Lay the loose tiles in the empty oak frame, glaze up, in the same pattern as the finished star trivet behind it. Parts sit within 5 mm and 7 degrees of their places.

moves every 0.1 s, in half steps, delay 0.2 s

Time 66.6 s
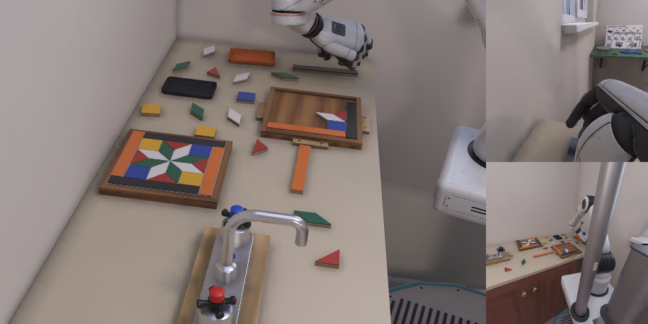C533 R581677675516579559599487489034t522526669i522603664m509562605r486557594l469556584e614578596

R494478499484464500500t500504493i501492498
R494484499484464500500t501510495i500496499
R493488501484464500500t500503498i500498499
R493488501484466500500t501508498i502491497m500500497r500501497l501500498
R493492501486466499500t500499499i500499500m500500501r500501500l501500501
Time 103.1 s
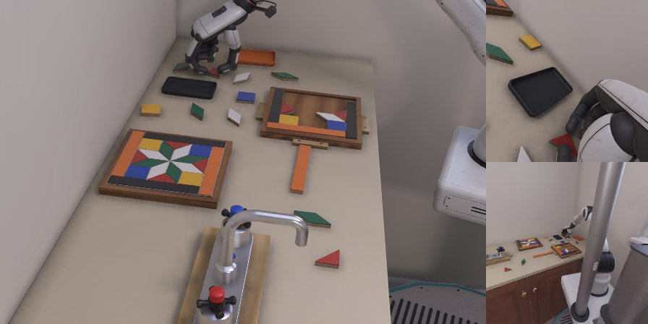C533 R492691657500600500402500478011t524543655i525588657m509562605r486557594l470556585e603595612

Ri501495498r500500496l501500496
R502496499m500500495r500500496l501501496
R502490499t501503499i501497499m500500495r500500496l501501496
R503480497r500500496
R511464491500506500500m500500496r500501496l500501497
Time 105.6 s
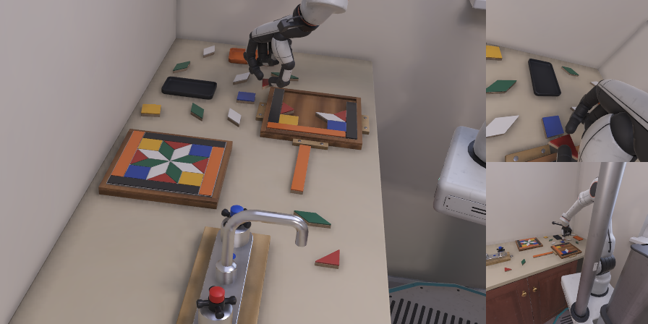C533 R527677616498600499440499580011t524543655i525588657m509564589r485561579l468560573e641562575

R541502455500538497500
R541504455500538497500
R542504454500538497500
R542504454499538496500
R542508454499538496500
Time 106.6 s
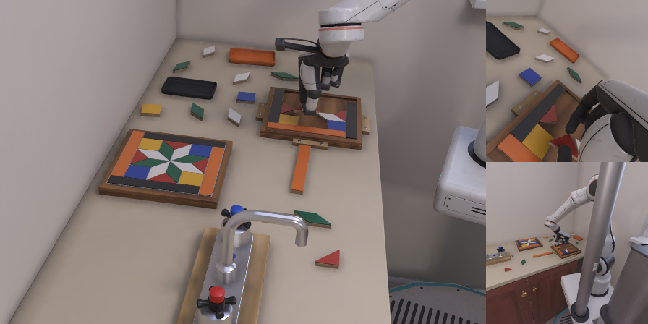C533 R549681592498600501505500600011t524543655i525588657m509564589r485561579l468560573e641562568

R511520488499510496500
hold
Rt501506498i501494497
Rt501504499i501496498
Rt501503499m500499502r500499502l501499501
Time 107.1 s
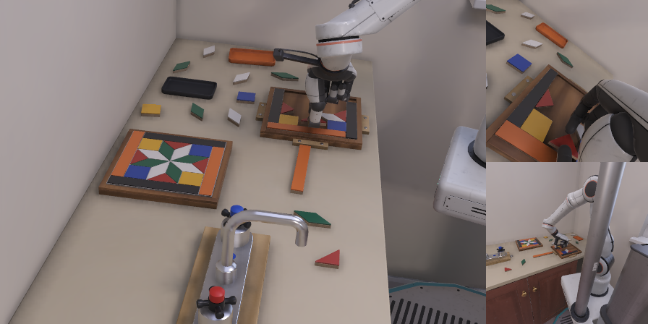C533 R552684588499600500514500599011t524543655i525588657m509564589r485561579l468560573e637563567

R501500502500502503500m500499504r500499503l501499502
R503504503502506506500r500499504l501498503
R504508502504506505500m500499503r500499503
R503510500
R502508499500502500500
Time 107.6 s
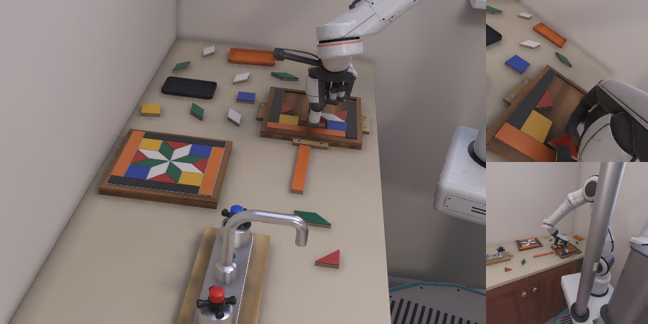C533 R552686589497600502517499599011t525543655i525588657m509563594r485559584l469557576e637563567

R500504497
R500500497t500502499i500498499
Rt499500500i500499500
Rt500499500i500501500
Rt500498500i500502500
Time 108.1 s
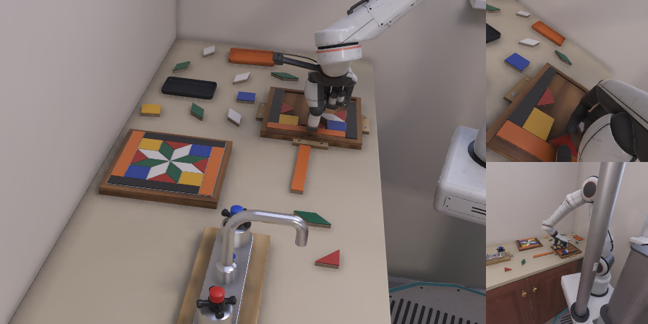C533 R552687588497600502518499598011t524543655i525588657m509562594r486559584l469557576e635563566

Rt501497500i500503500
Rt500498500i499505500m500500504r500500503l500499502
Rm500499507l501499506
Rm500500508
Rm500500506r500500503l501499506
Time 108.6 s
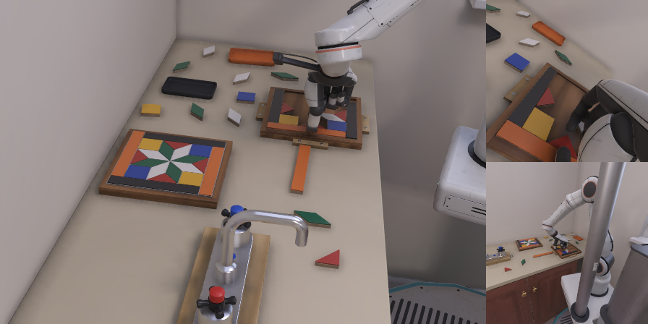C533 R552687588497600502518499598016t524540655i524592657m509562598r486559586l469556578e635563566

Rt500501500m500500504r500500503l500500503
Ri500499500r500500503
Rm499500502r500500503l501500501
hold
Rr500499502
hold
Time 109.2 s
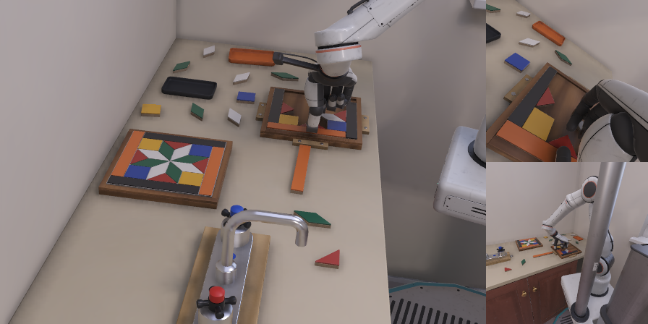C533 R552687588497600502518499598015t525541655i524593657m508561605r486558592l470556584e635563566

R503494500r500499501
R503486500r500499501
R501474492500502500500r500499501
R498466473500508500500
R495466444500514500500
R493472414500520500500
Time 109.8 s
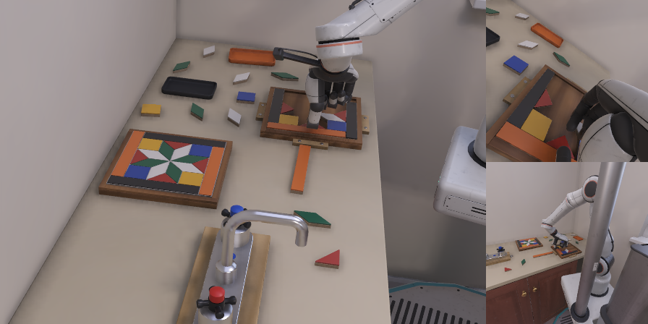C533 R551681584497600502522499598015t525541655i524593657m508561605r486557594l470556584e637563566

R492480397499526498500
R491490393497526497500
R491494390496526498500
R493496389496528498500
R493500391496528498500
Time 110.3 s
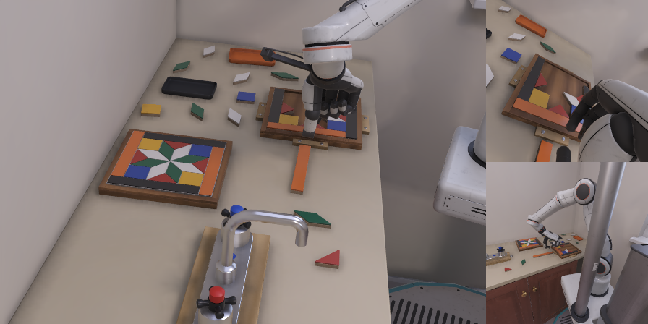C533 R549677559498600503541499591015t525541655i524593657m508561605r486557594l470556584e627567557

R491502393497526500500
R491504390497526500500
R494508390494526499500
R494512393494526499500
R491516393494528499500
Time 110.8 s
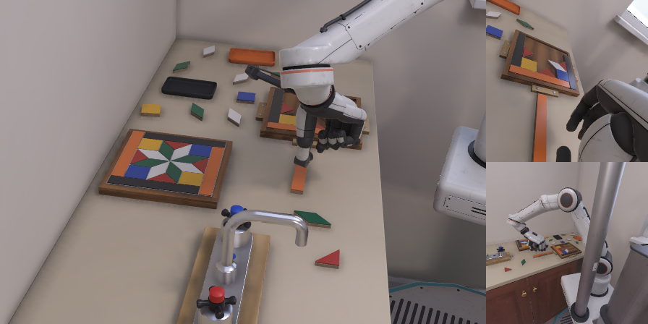C533 R546677529499600502563499578015t524541655i524593657m508561605r486557594l470556584e615577545

R492524400496524501500
R495534416496520501500
R498536442496514501500
R499536467496508501500
R500526487496504501500
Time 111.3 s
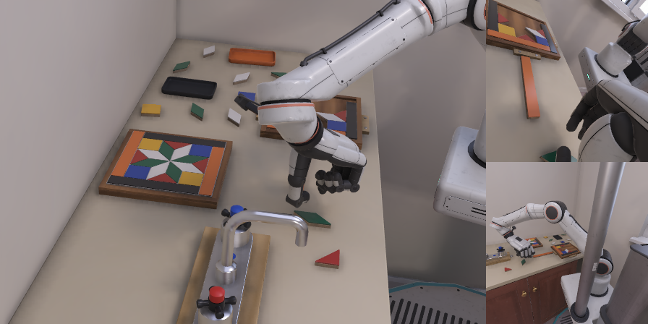C533 R544684505499600501577500563015t524541655i524593657m508561605r486557594l470556584e605591533

R500512497
hold
hold
hold
R501510502
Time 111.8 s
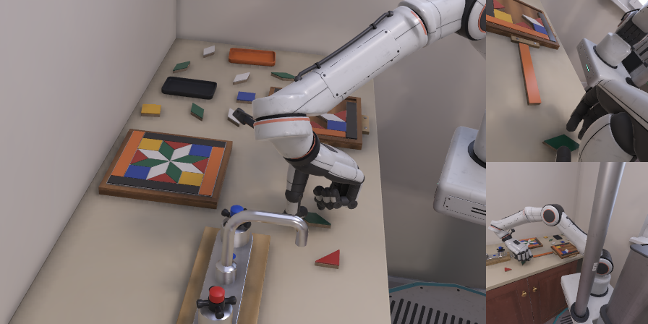C533 R544688503499600500578501562015t524541655i524593657m508561605r486557594l470556584e604593532

R503520503t500502500i501496500
R504516502t500505500i501494500
hold
Rt500500499i500498499
Rt500501498i500496497m500500499r500500499
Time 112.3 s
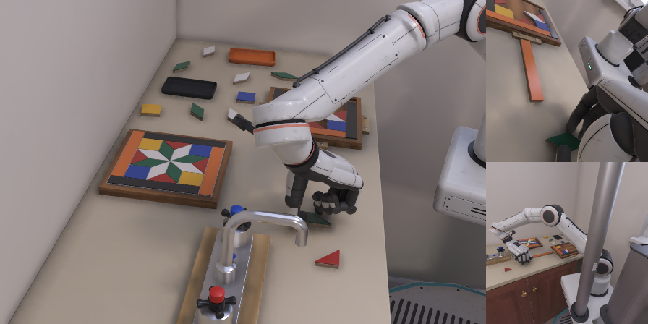C533 R544691503499600500578501562011t524543655i525589658m508561605r486557594l470556584e603594532

R501498502t501505497i501493496m501500496r500500496l500500497
R501496502t501508497i501491496m501500495l501500496
R501490502t501509497i501492497m500500495r500500496l501501496
R503482503t501510497i502491497m500500495r500500496l501501496
R503466513500502500500t501510496m500500496r500501496
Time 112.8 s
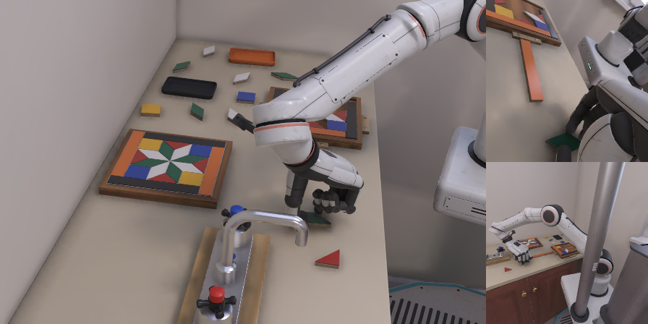C533 R544690503499600500578501562011t525542655i525588656m509561600r486557590l470556581e604593532

R504454530500508500500m500500496r500501496l501501497
R510452559500516500500i501491496m500500496r500501496l500501497
R514460585500522500500
R515470599502524499500m500500496r500501496l500501497
R516480604502526499500
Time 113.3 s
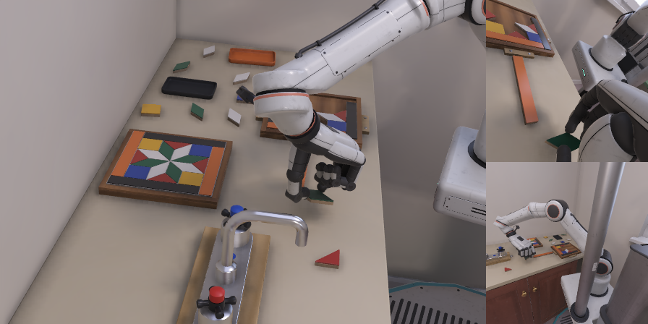C533 R545680515498600499585502553011t525542655i525588657m509562594r486558584l470558576e607585540

R516488604502526499500m500501497r499501497l500501497
R518490605502526499500
R516492604502526499500m500502498r499502499l500501499
R516496607502528499500
R516498607502526499500
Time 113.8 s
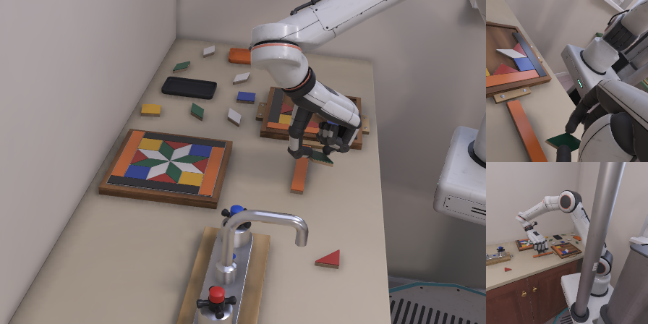C533 R549677542498600499595502532012t525542655i525588657m509563590r486559580l469559572e613576555

R518500605502526499500
R516502604502526499500
R515504602502526499500
R516506604502526499500
R518510602502526499500
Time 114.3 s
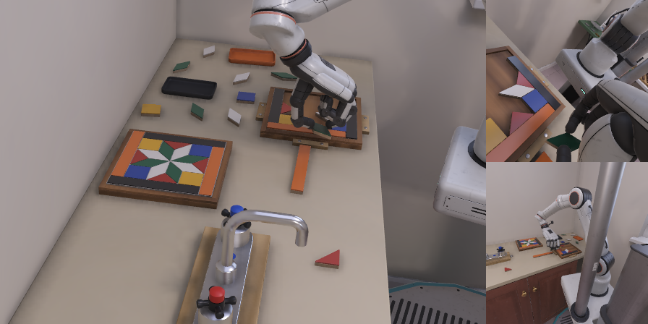C533 R554678573499600499600501505012t525542655i525588657m509564589r485560580l469560572e616572568

R514514592503522500500
R512520576503518500500
R508522550503514500500
R506524529503508500500
R505514512
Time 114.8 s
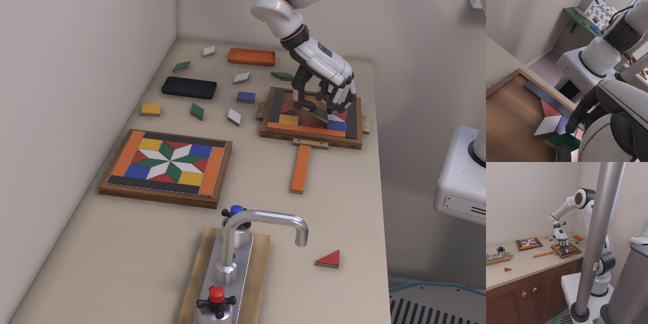C533 R556682593499600500599501487012t525542655i525588657m509564589r485560580l469560572e615573578

hold
hold
hold
R501498502499502498500
R498498501499504498500
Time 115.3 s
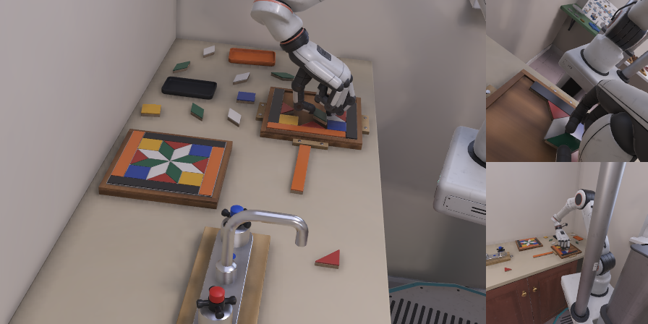C533 R557684594499600501599501486012t525542655i525588657m509564589r485560580l469560572e614573578

R498500501497504500500
R501504502
R504508502
R503512500
R503508497501502502500
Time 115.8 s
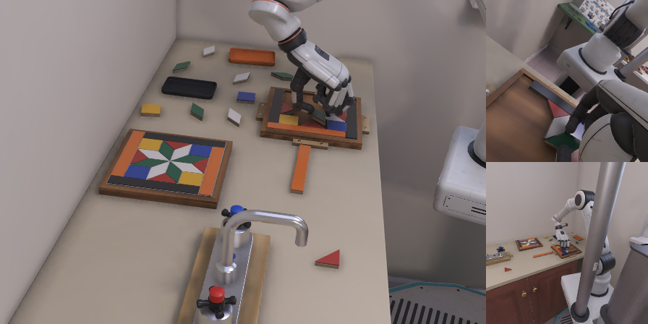C533 R556686594500600499599500484012t525542655i525588657m509564589r485560580l469560572e613574579

R506504495t500508497i501493497r500501499
R507498496500502500500t500503499i500498499
Rt500499500i500501500r500499500
R501498502t500498500r500499500
Rt500497500i500502500
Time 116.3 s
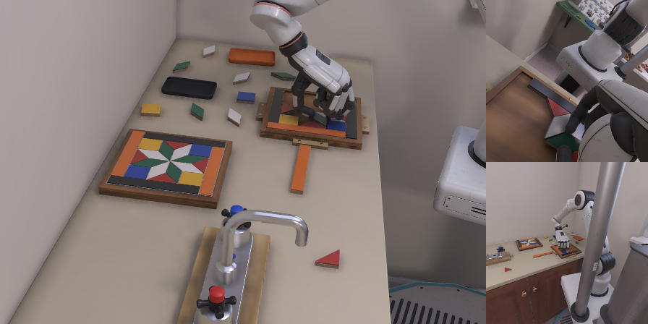C533 R557687593500600499598500483012t524542655i525588657m509564589r486561580l469560572e613574579

Ri500504500m500499505r500499502l501498503
Rt500499500i499504500m500499508r500498506l500498503
Rm500499508r500499505l501497508
Rt500501500m500500509r500499509l500499505
Rm500500508l501499504
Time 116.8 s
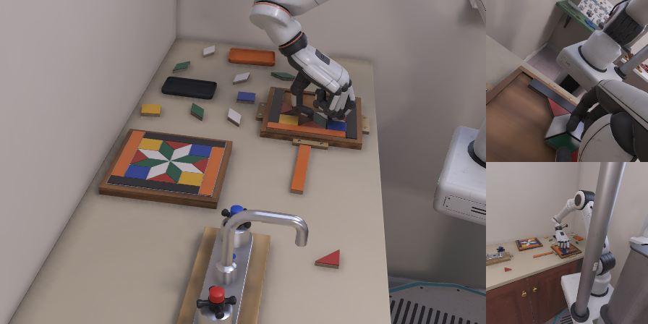C533 R557687594500600499598500483016t524540655i524593657m509562596r486558585l469557576e613574579

Rm500499507r500499506l501500502
Rm500500503r500500503l501500502
Rm500500502r500500503l500500502
R503496500l500500503
R503490500r500500501
R502480499
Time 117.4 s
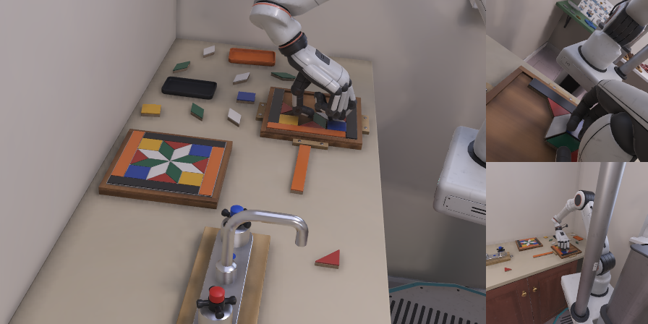C533 R557687594500600499598500483015t524541655i524593657m509562605r486557594l469556583e613574579

R497466484l501499501
R492456465
R483462436
R475474411
R471488394
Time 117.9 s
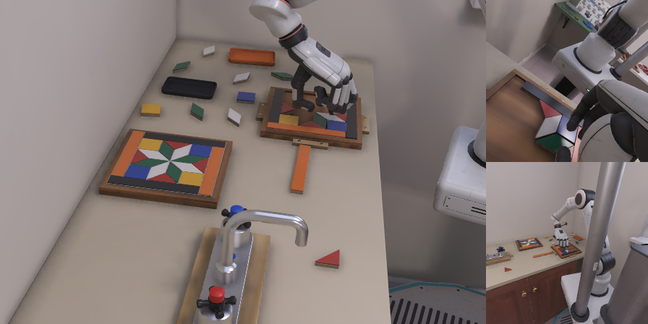C533 R555679588500600499598500483015t525541655i524593657m509562605r486557594l470555585e615573576

R470496392501502502500
R470506395
R472516401
R476530416
R482542434
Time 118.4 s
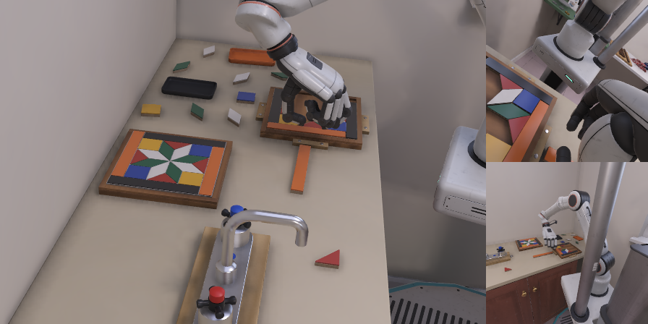C533 R547678560500600501598500482015t524541655i524593657m509562605r486557594l470555585e608578566

R490542464
R497536484
R502520499
R503506500
R503498500
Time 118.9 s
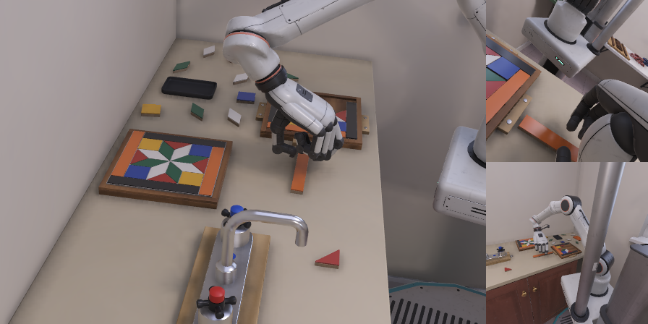C533 R543688548500600501598500482015t524541655i524593657m509562605r486557594l470555585e603582562

hold
R501500502
R501510502
R501518502
R503514500
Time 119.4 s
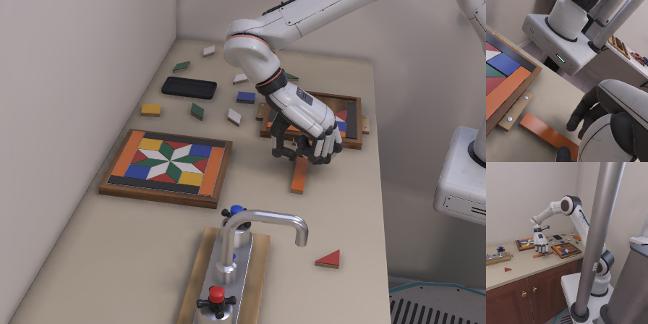C533 R543689548499600500598501482015t524541655i524593657m509562605r486557594l470555585e602583562

hold
hold
Rt500502500i501496500
Rt500505500i501494500
hold
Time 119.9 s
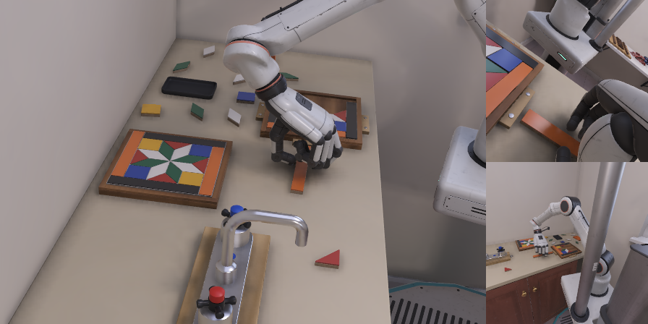C533 R543691548499600500598501482014t525542655i525591657m509562606r486557594l470555585e602583562

Ri501494500
Rt500502500i501494500
Ri500494500
Rt500500498i500497498
Rt501507496i501493495m500500496r500500496l500501497
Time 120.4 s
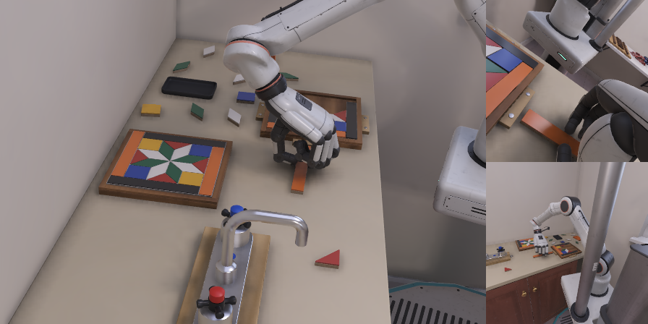C533 R543691548499600500598501482007t524545655i526585658m509562606r486557594l470555585e602583562

Rt501513494i502488493m500499495l501500496
Rt502515493i503487493r500500496l501501496
R503496503t502517493i503485493m500500495r500500496l501501496
R503490503m500500495r500500496
R503480503r500500496l500501497
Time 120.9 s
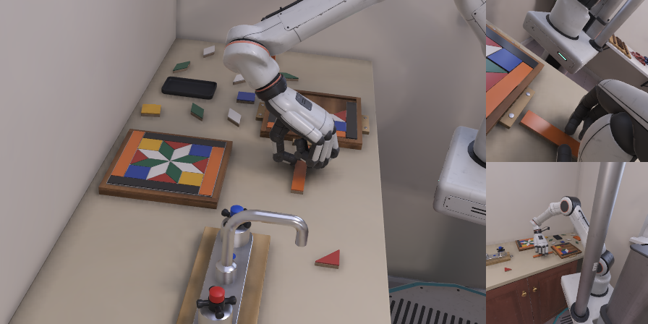C533 R543691548499600500598501482007t524544655i526584657m509561600r486557589l470556580e602583562

R505464512500494500500m500500496r500501496l500501497
R506452523500486500500m500500496r500501496l500501497
R511454541500476500500
R513464557502468499500m500501496r499501496l500501497
R514474564502464499500
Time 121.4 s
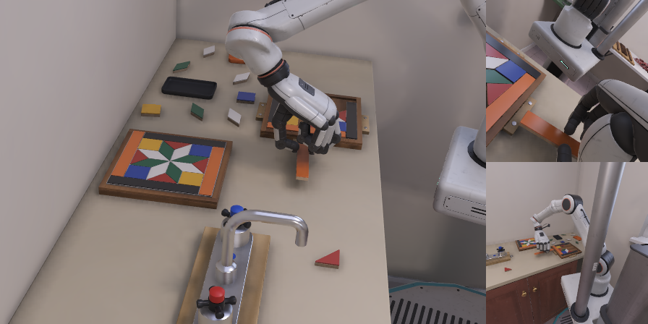C533 R544682553499600500600501492007t525545655i526584657m509561593r486558583l470558575e606579563

R514482564502462499500
R516488562502462499500m500502498r500502499l500501499
R517490564503462500500
R515492565503462500500
R514492564503462500500r499502499
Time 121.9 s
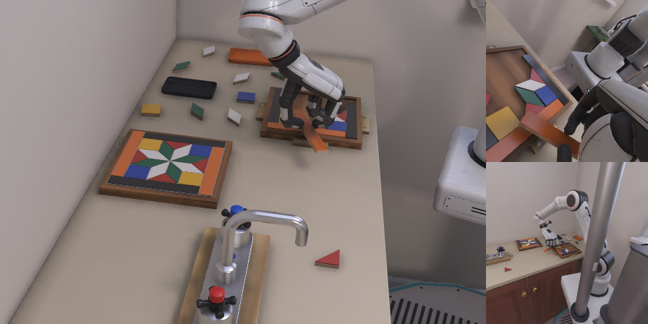C533 R547678570499600499596502526008t525545655i526584657m509564589r486560580l469560572e612574566

R514494564503462497500
R516496562503462497500
R515498565503462500500
R515498565503464500500
R516498562503464500500
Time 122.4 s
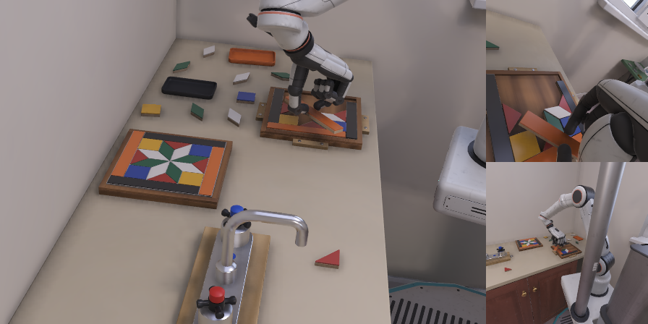C533 R551677588499600499579501561008t525545655i526584657m509564589r485561579l469560572e621569568

R514498564503462500500
R514500564501462502500
R516502562500462500500
R517502564502462499500
R516504562503464500500
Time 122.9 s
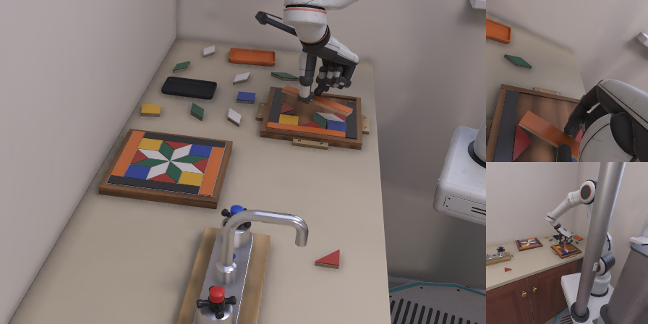C533 R554677604499600499556502583008t525545655i526584657m509564589r485561579l469560572e631564571

R516508562503464500500
R514510561503464500500
R513512557501466502500
R513516549501470502500
R510520536501478502500
